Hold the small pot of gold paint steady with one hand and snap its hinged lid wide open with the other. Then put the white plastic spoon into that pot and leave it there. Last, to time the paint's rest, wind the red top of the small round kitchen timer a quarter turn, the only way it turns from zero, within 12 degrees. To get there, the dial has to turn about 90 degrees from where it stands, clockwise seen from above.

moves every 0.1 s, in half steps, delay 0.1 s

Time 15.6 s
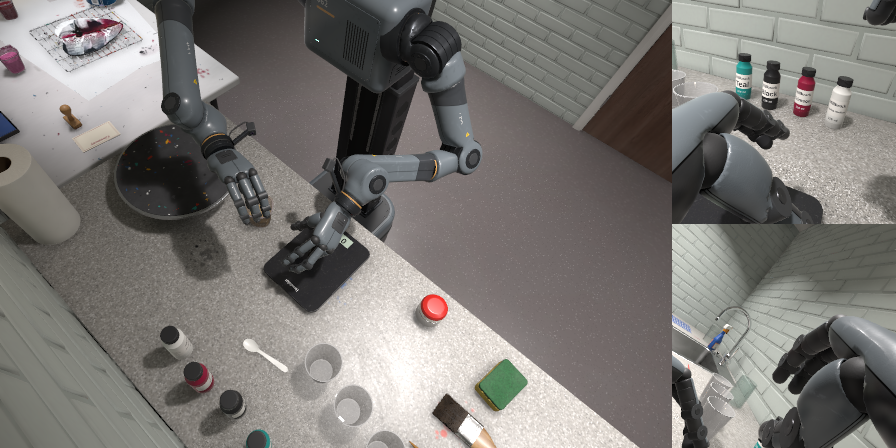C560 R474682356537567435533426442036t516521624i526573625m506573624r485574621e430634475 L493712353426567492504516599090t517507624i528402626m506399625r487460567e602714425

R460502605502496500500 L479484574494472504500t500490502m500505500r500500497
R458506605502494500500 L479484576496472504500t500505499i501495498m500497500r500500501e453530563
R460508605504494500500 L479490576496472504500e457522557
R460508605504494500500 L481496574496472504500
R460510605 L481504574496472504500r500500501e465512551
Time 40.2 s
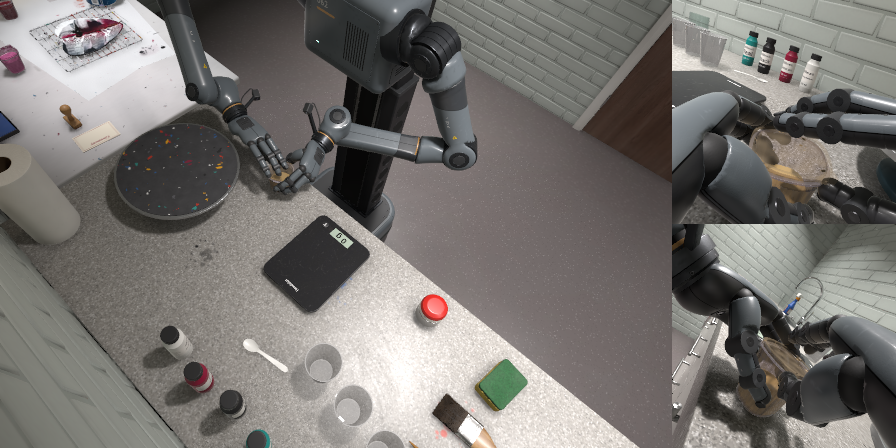C560 R474726420532584457549446432044t522564612i531622615m506628619r480625613e413641512 L481728410418552477485518597053t517486623i528409625m506423624r486457556e604716431

Rt504514486 Li504507501
Lt497476496i504507501
Rt504510490 Li504507501
Rt504510490 Li504507501
Rt504510490 Li504507501
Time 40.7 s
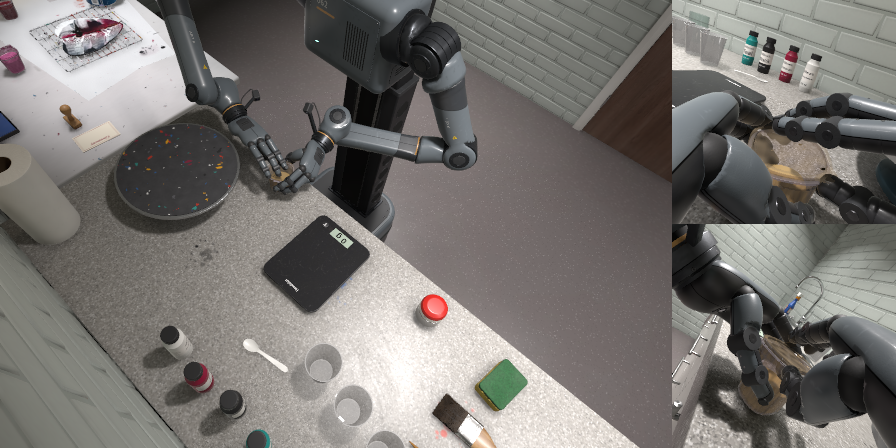C560 R474727420532584457549446432041t524568608i531622615m506628619r480625613e413641512 L481728410418552477485518597053t518486624i528409625m506423624r486457556e604716431

Li504507501m499516496
Lt496476495i504507501m499516496
Rt502510490 Li504507501m499516496
Rt501510490 Li504507501m499516496
Rt500510490 Li504507501
Rt500510490 Li504507501
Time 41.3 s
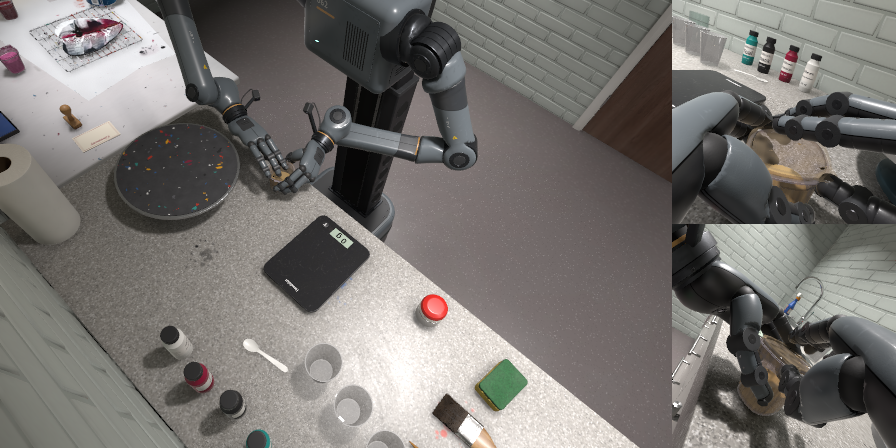C560 R474727420532584457550446432040t525568608i531622615m506628619r480625613e413641512 L481728410418552478485518597053t518486624i528408625m506424625r486457556e604716431

Rt500510490 Lt495476496i504507501
R500490500 L500512500i504507501
R500486498t503509491 L500514502t495476495i504507501m499516495
R500484498t505509491 L500516502i504507501m499516495
R500484498t507510490 Lt494476495i504508501
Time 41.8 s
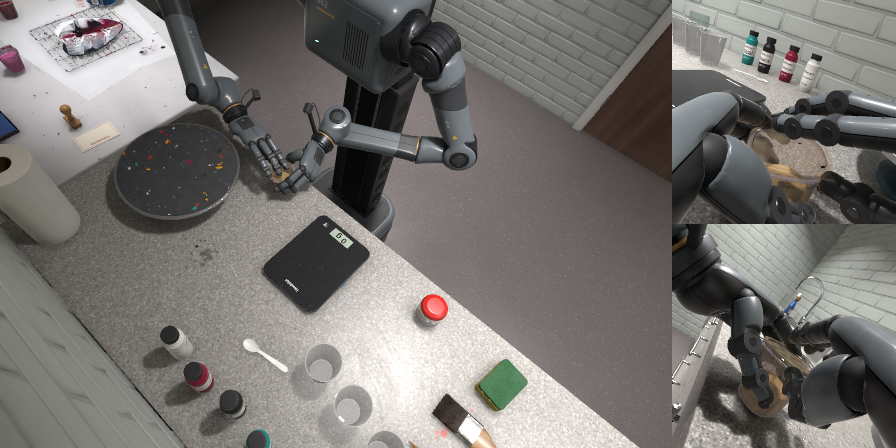C560 R474726419532584457550446432041t521568608i531622615m506628619r480625613e413641511 L481728410417552477484518597053t519486624i528408625m506424625r486457556e604716431

Rt507511489 Li504509501m499515496
Li504509501m499515496
Rt503513488 L500516500i505508501
Rt499513488 L500514500i505508501m499514496
R500492502t497513488 L500514500i505508501m499514496
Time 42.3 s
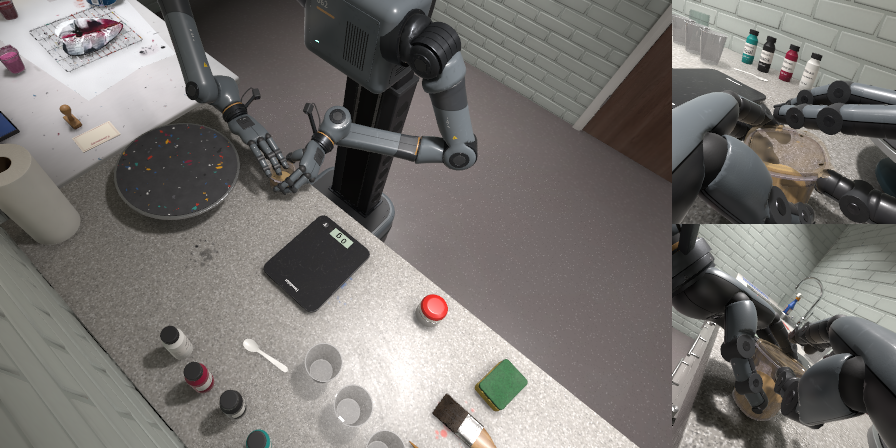C560 R474725419532584457550446432044t527565610i531622615m506628619r480625613e413640511 L481729410417552478485517597053t519486624i528408625m506425624r486457556e604716432

R500488502 L500516500t493476495i505508501m499514496
R498484500t499514487 Li505508501m499514496
R498482500 L502518500i505509501m499514496
R498482498t503514487 L502520500i505509502m499514496
R496484498t505514487 Lt500475495i499512502m500513496
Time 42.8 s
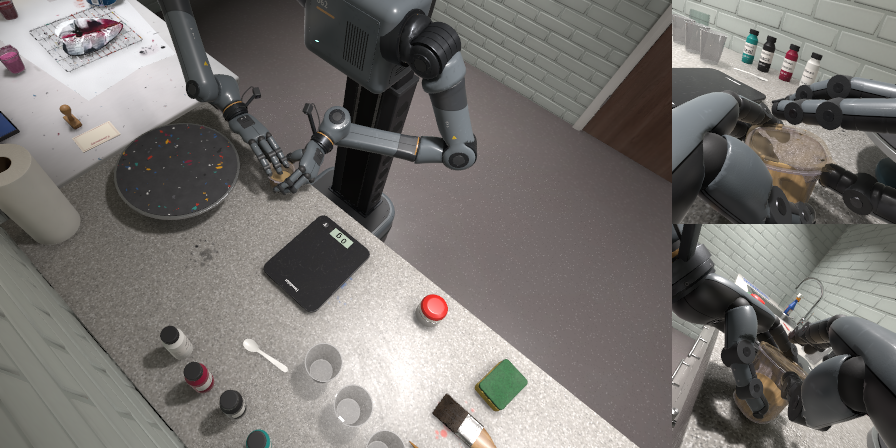C560 R475724419532584457550446432044t519564611i531622615m506628619r480625613e413639512 L481729410417552478484517597053t519486624i528407624m506425624r486457556e604717432

Rt507510491
Rt507505494
Rt507505495
Rt506504495
Rt503504495
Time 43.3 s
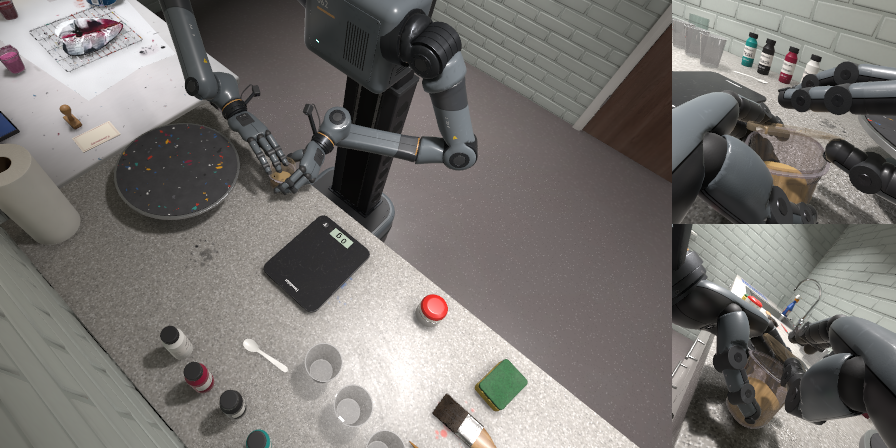C560 R474722419532584457549446432036t527573603i531622615m506628619r480625613e414638512 L481729410418552477485519597055t520487624i528405624m506427624r486457556e604716431

R500498500t499505495
R502494496t496505495 L498514502
R504490492t496505495 L498508502
R504488490t496505495 L500504502
R504486488t497505495 L500500504
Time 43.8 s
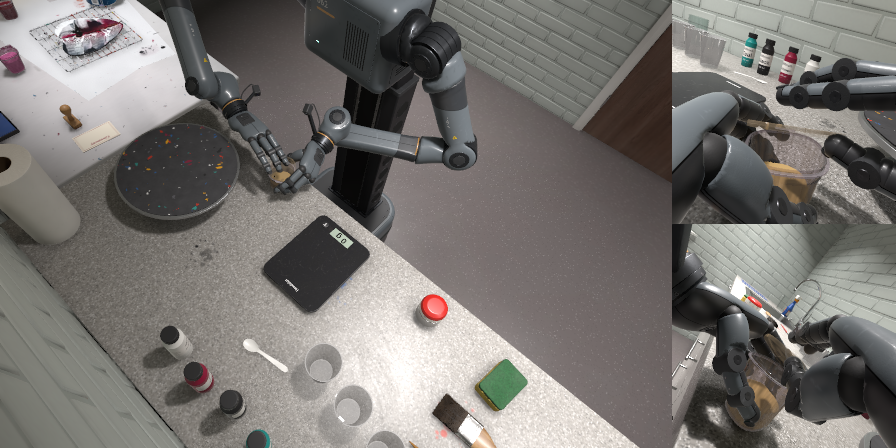C560 R475721419532584457549446432035t526574602i531622615m506628619r480625613e414637512 L481729410418553477485519597055t520488624i528404624m506427624r486457556e604716431

R504488488t498504496
R502490488t501503497 L498502504
R500492492t504502498
Rt506502498
Rt506502498
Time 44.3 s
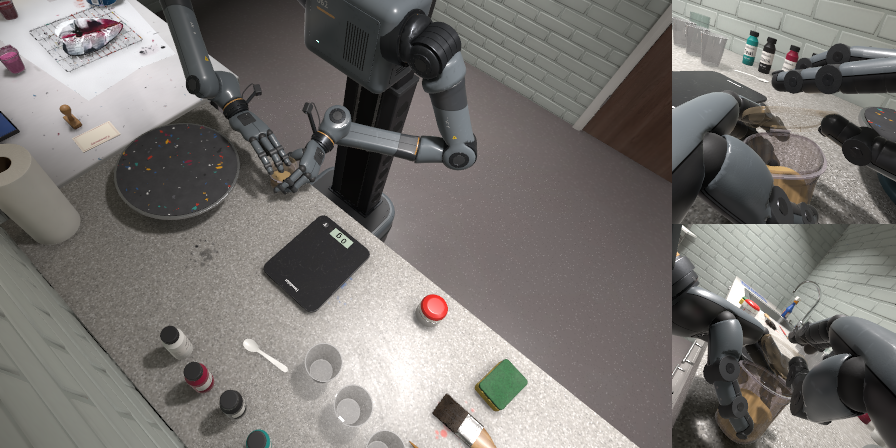C560 R476719416533584457550446432033t524575601i531622615m506628619r480625613e414636510 L481728410418553477485518597056t521488624i528405625m506428624r486457556e604717432

R500498498500500500500t506502497
R500500498t503503497 Li500503501m500506501
Rt499503497 Li500496500
Rt496505495 Lt499473495i500496500
Rt497506492 Li500498500m500508499
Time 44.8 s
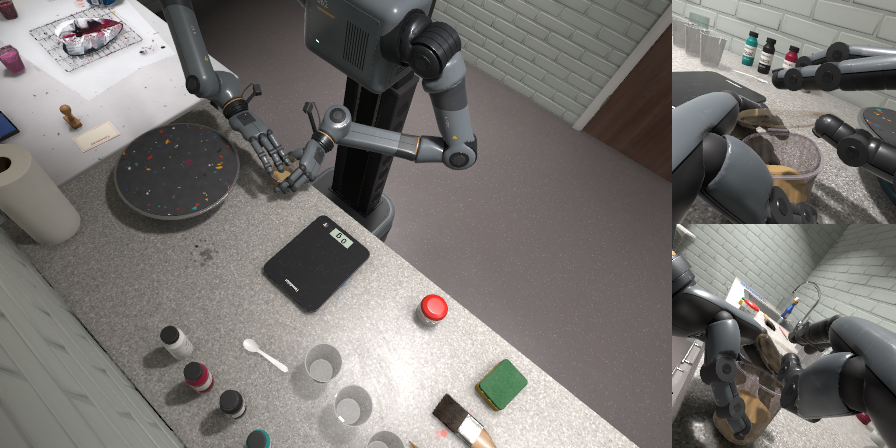C560 R476719416533584456550445432034t530574601i531622615m506628619r480625613e414636510 L481728410418553477485518597056t521487624i528401624m506426626r486457556e604717432

Rt499507491 Lt499477496i500502501m500510499
Lt498479496i499505502
Li499505502m500510499
hold
hold
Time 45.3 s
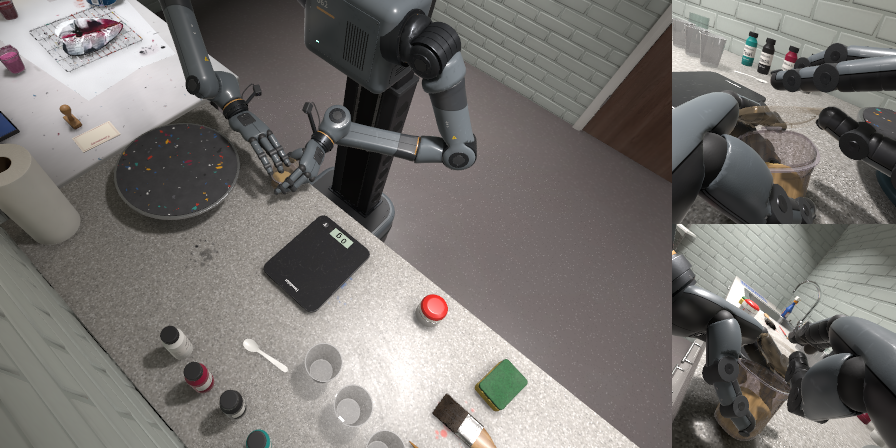C560 R476719416532584456550446432030t526578596i531622615m506628619r480625613e414636510 L481728410418552477485518597057t521483623i529394623m506425628r486457556e604717432

hold
hold
R496498504e502492498
R492498508
R490500512
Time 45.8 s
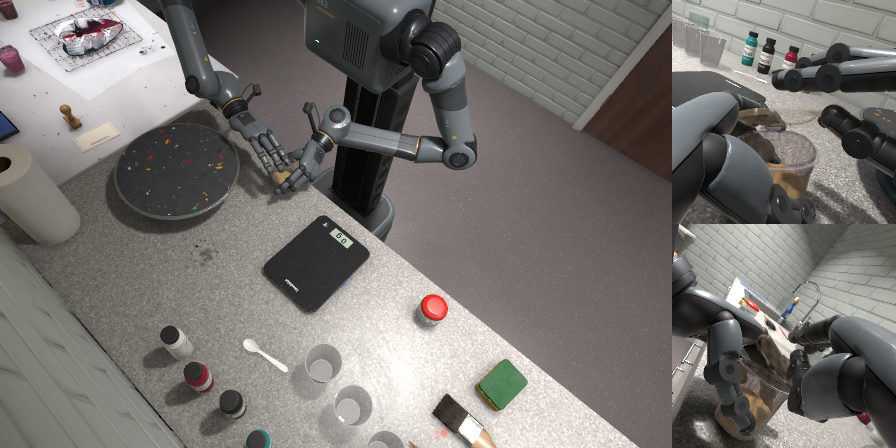C560 R476719417533584456550445432030t526579596i531622615m506628619r480625613e414635510 L481728410418552477485518597056t521482623i529393623m506425628r486457556e604716432

R490500512t502504493
R494500508t501503495
Rt501502496 L502504498
Li500502501
Li500504502
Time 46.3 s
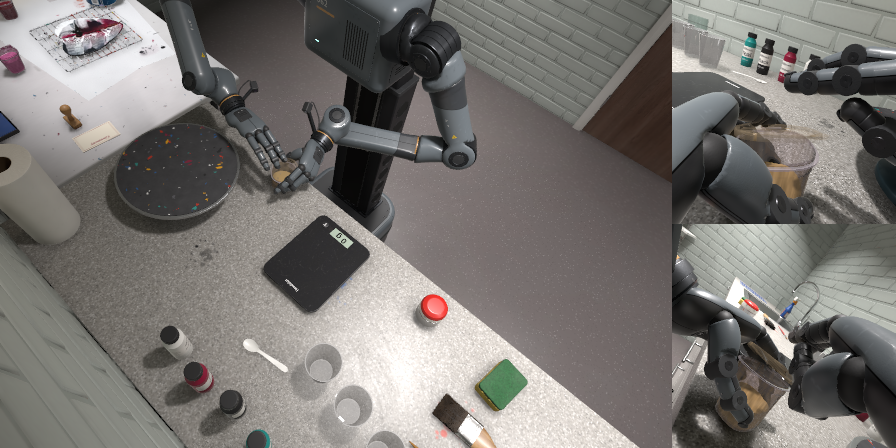C560 R474718419533584456549445432026t528583589i531622615m506628619r480625613e414634512 L481728410418553477485519597056t519481623i529394623m506424628r486457556e603716432

hold
Li499505502
Li499505502
Lt499507500m500492500
Lt497519500m500488501
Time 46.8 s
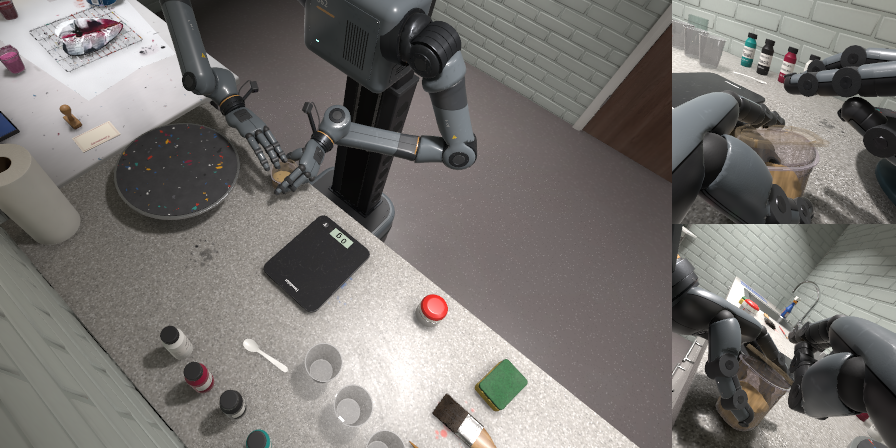C560 R474719419533584456550446432025t528583588i531622615m506628619r480625613e414634512 L481728410418553477485519597058t519482623i530389622m506424628r486457556e604716432

Li499507502m500487501
Lt498515499i500504502m500487501
Lt500504499i500497499m500494499
Lt500498500m500499499
Lt501495500i501494497m500499498
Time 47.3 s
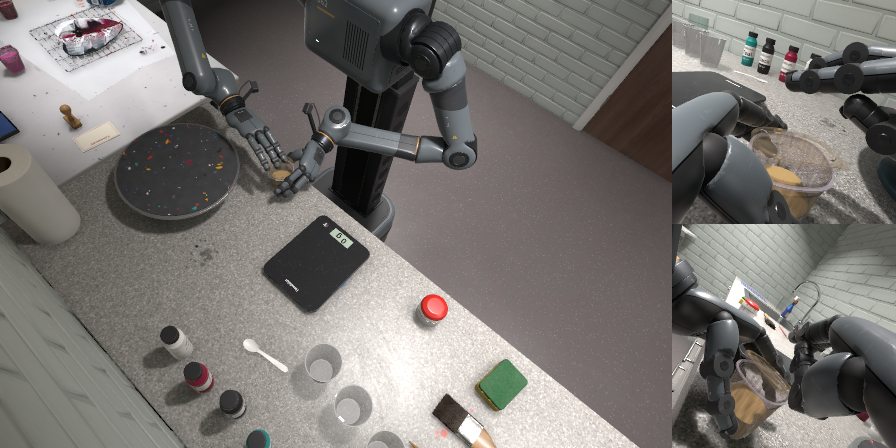C560 R474719419533584457550446432025t528583588i531622615m506628619r480625613e414634512 L481729410418553477485519597083t517500623i529394623m506408629r486457556e604716432

L500500500m500498498
Lm500497498
Lt500499501i500497499m500499498
Lm500501498
hold
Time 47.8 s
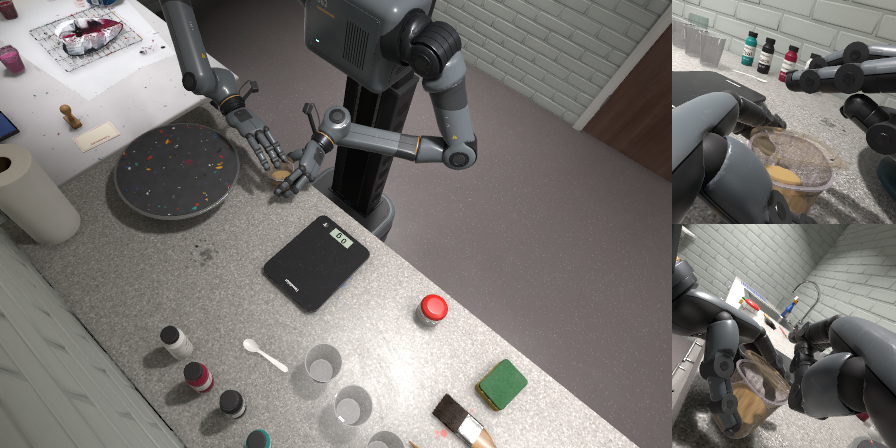C560 R474719419533584457550446432025t528583588i531622615m506628619r480625613e414634512 L481729410418553477485519597080t517496623i529392623m506407626r486457556e604716432

Lm500501499
L500500500500498500500t499502499i499506502m500501499r500503510
R498500504 L502500502504492504500t499502500i499512503
R494500508 L502502506508486506500i499514503
R492500510 L504502508512480510500i499512501
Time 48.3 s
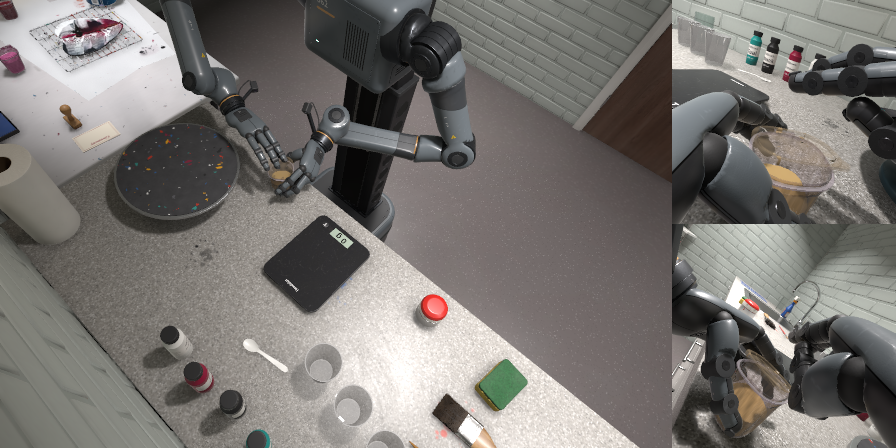C560 R473719419533584457550446432025t528583588i531622615m506628619r480625613e414634512 L482729410418552475481516597077t517497624i529399624m506409624r487460565e603717433

R492500510 L504502510516476512500t500495500i500500501m500502500e479516536
R494500510 L504502510516476512500t500500499i500500499m500500501
R494500508 L502502508512480510500i500502499
R494500508 L502502506510484508500t500503500i500506499m500499500
R494500508 L502500504508490506500
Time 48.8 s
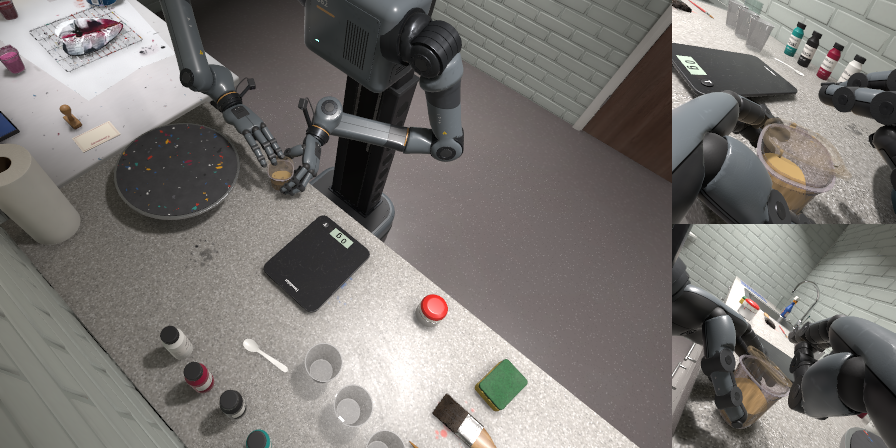C560 R471719422533584456549446432025t528583588i531622615m506628619r480625613e414633515 L482729412419548465461502592072t517497623i528406625m506409625r487460566e598721442

R496500506 L502500502i500502500
L502500500500498500500
hold
hold
Lt500498500i500503500m500503500
Lt500496500i499505500m500505500
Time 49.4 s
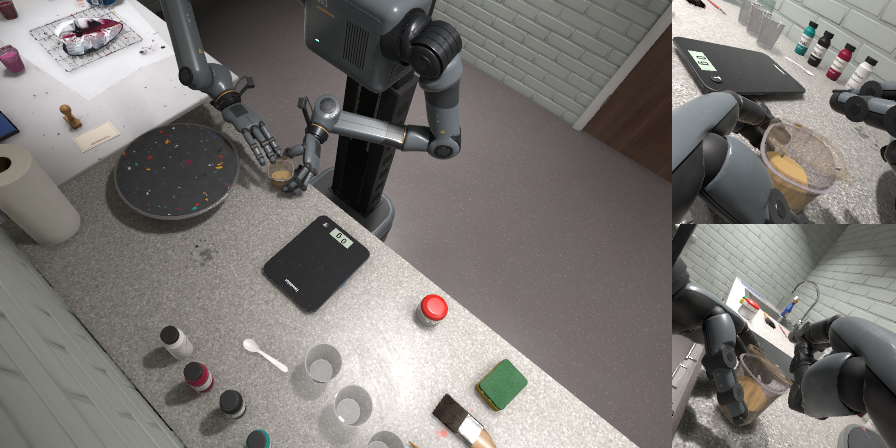C560 R471719423533584457550446432025t528583588i531622615m506628619r480625613e414632516 L483729413420547463458499591072t517498624i528409625m506409625r487460566e597722445

Li499505500m500505500
Lt500496500i499505500m500505500
Lt500496500i499505500m500505500
Lt500496500i499505500m500505500
Lt500496500i500505500m500505500
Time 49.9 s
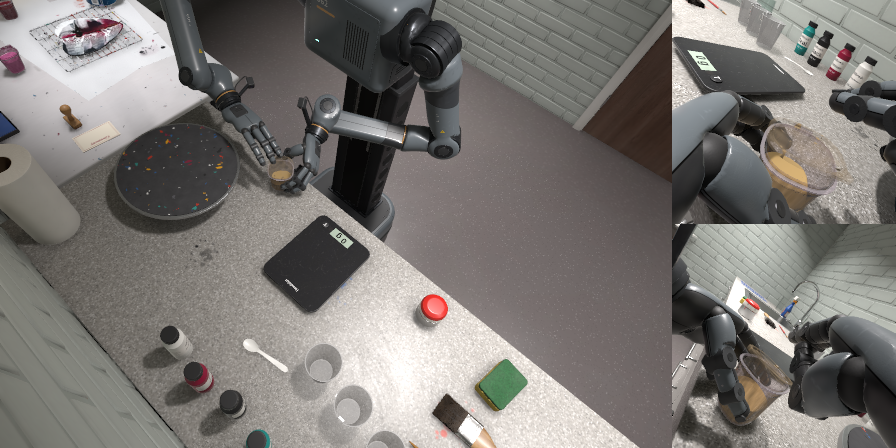C560 R471719423533584457550446432025t528583588i531622615m506628619r480625613e414632516 L483729413420547463458499591061t517493624i527416625m506416625r487460566e597722445

Lt500496500i500505500m500505500
Lt500501500i500505500m500501500
Li500505500m500499500
Lt500494500i500502500m500503499
Lt501480498i500506499m500509498r500499498
Lt502470495i499511498m500514497r500500497
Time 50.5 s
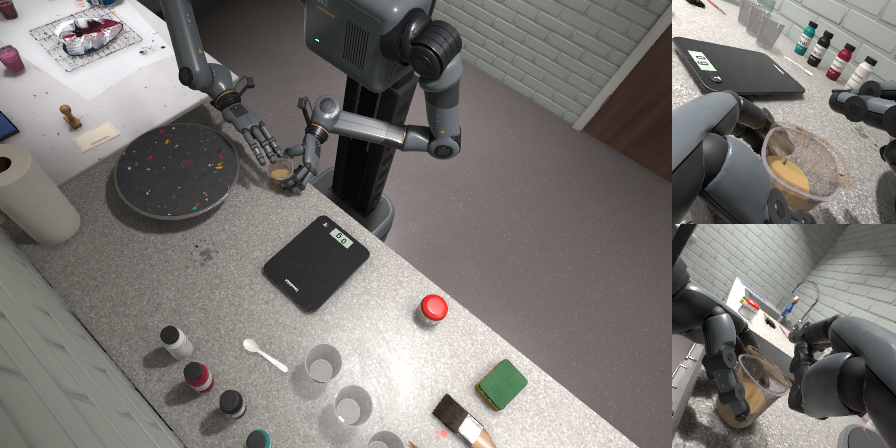C560 R471719423533584457550446432025t528583588i531622615m506628619r480625613e414632516 L483729413420547463458499591055t517492624i526422625m506419625r487460566e597722445

Lt502470495i499513498m500514497
Lt503470494i499516497m500516496r500500497
Lm500517496r500500497
Lm500516496
Lr500500497
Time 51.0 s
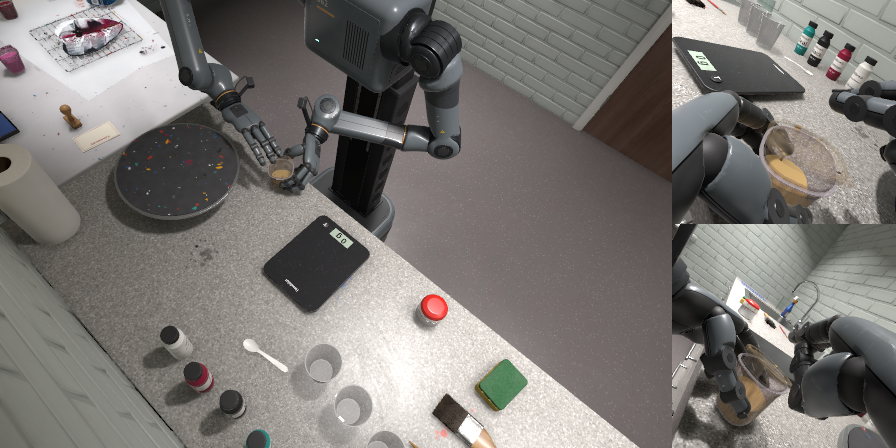C560 R471719423533584457550446432025t528583588i531622615m506628619r480625613e414632516 L483729413420547463458499591048t516487623i526423624m506421624r487460562e597722445

hold
Rt498494508 L500500500
Rt495484517 Lr500499498
Rt494482520
Rt494480518
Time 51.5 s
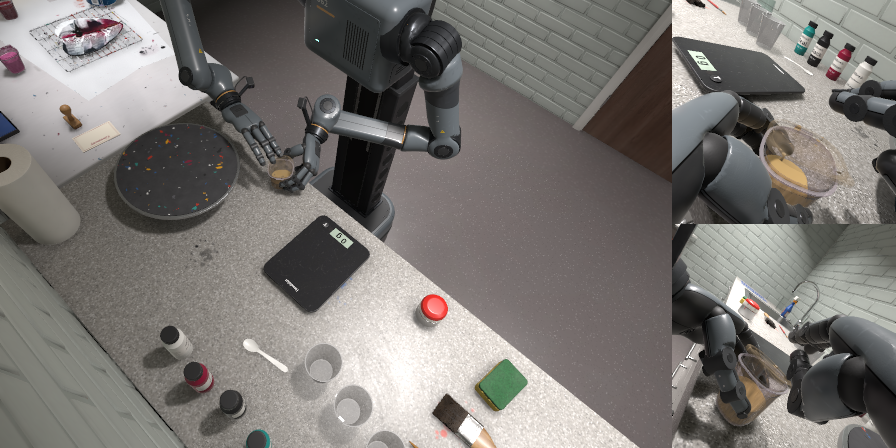C560 R471719423533584457550446432034t525575599i531622615m506628619r480625613e414632516 L483729413420547463458499591048t516487623i526423624m506422624r487459558e597722445

Rt494480514 Lr500499499
Rt495481512
Rt496483510
Rt497485508
Rt498490505
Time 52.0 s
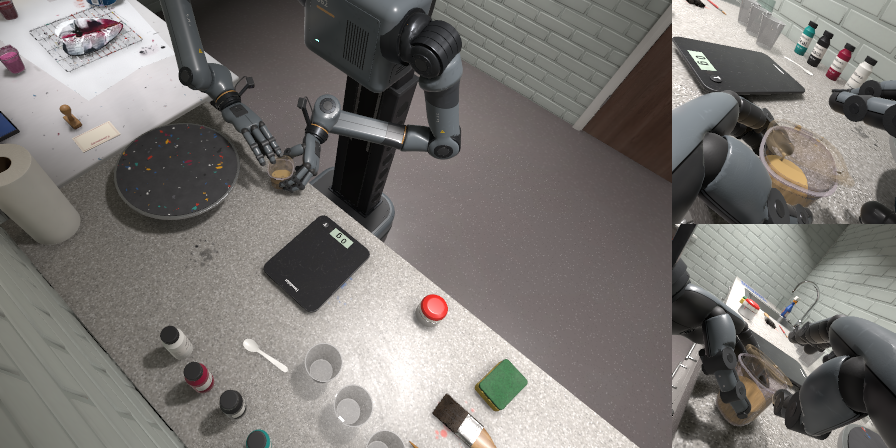C560 R471719423533584457550446432062t517547620i531622615m506628619r480625613e414632516 L483729413420547463458499591048t516487623i526423624m506422624r487458557e597722445

hold
hold
hold
R510500494
R518502488
R520502486t500500499
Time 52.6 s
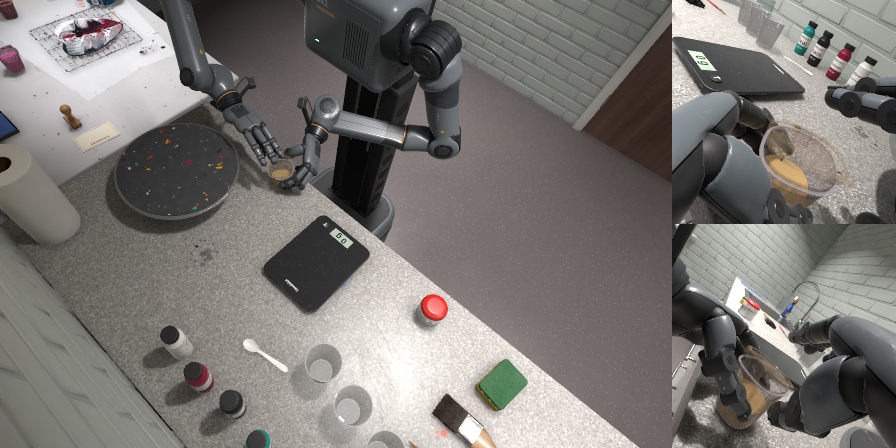C560 R472719422533584457550446432070t516539624i531622615m506628619r480625613e414633515 L483729413420547463458499591048t516487623i526423624m506422624r487458557e597722445

R520498486
R516492488t500501499
R512486492
R510482492
R510478492
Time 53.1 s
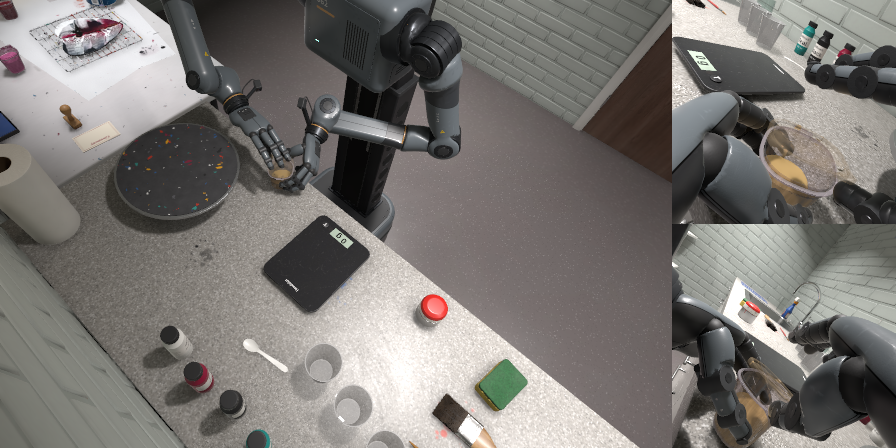C560 R476717419532584457550446432069t516540623i531622615m506628619r480625613e414634513 L483729413420547463458499591048t516487623i526423624m506422624r487458557e597722445

R514476490
R516476486
R518476476
R519474464
R511476460t500499500
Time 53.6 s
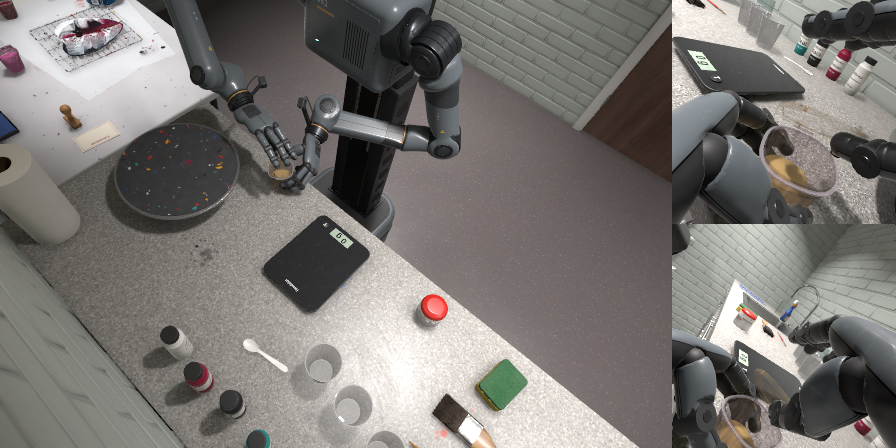C560 R480711414533584457550446432069t516540623i531622615m506628619r480625613e415631510 L483729413420547463458499591048t516487623i526423624m506422624r487458557e597722445

R507478458
R503482458
R501490460
R501500456
R503508454
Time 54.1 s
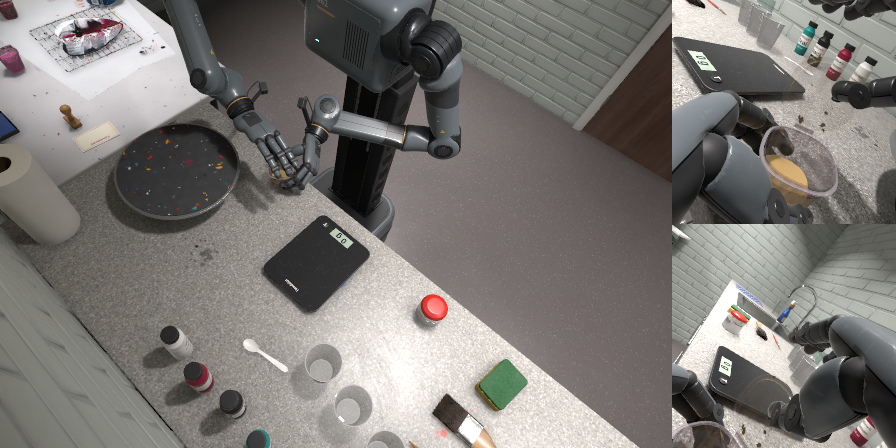C560 R481706403533584457550446432070t516539623i531622615m506628619r480625613e418628501 L483729413420547463458499591048t517487623i526423624m506422624r487458557e597722445

R503516458
R501520464
R500524472t500501500
R500524478
R500516488
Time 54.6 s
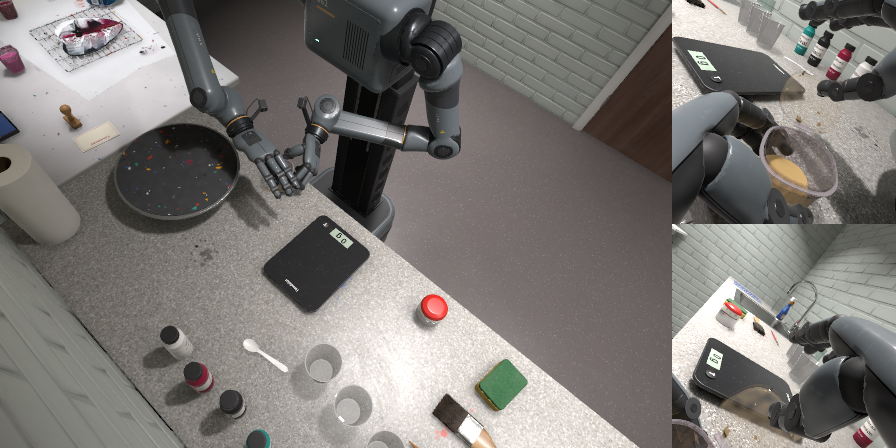C560 R482711393533584457550446432069t516539623i531622615m506628619r480625613e421631491 L483729413420547463458499591048t517487623i526423624m506422624r487458557e597722445

R500502498
R498482504
R494466508
R488454520
R478448530
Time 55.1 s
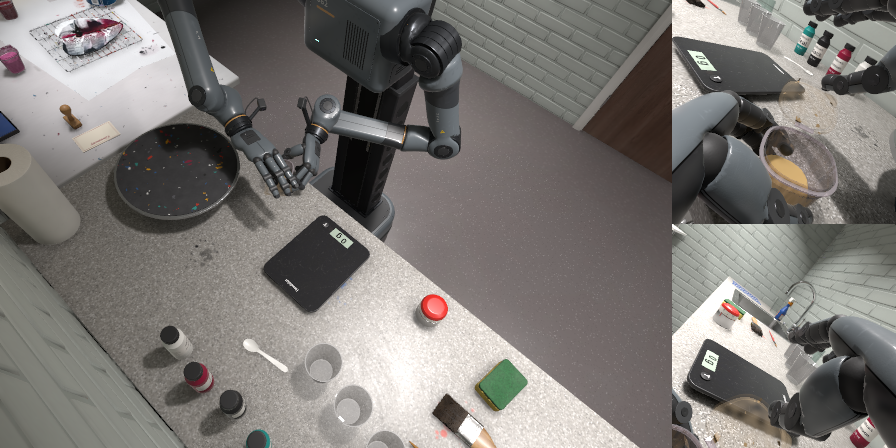C560 R481708393533584457550446432069t516540623i531622615m506628619r480625613e421630491 L483729413420547463458499591048t517487623i526423624m506422624r487458557e597722445

R467450543e503440550
R461458551e503446556
R473474536e503466538
R492492514e502488514
Re502498500
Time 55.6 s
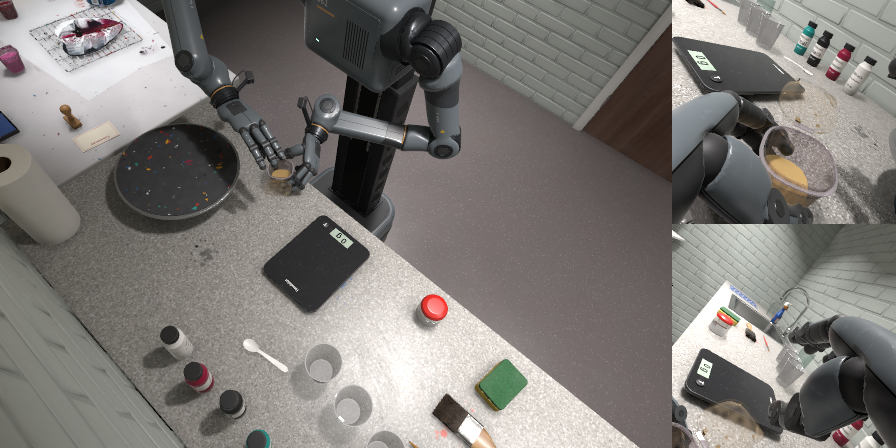C560 R473698403533584456549445432069t516540623i531622615m506628619r480625613e422617503 L483729413420547463458499591048t517487623i526423624m506422624r487458557e597722445

hold
R498498500500502500500t500483502i498477509m500471507r502475508 L500498498
R482494510500508500500t501464501i497471510m500468505r503470508 L500486498
R462488517500516500500t501460501i498480507m500474504r502479506 L502470494
R444482525500524500500t501467499i500495501m500494500 L502456490
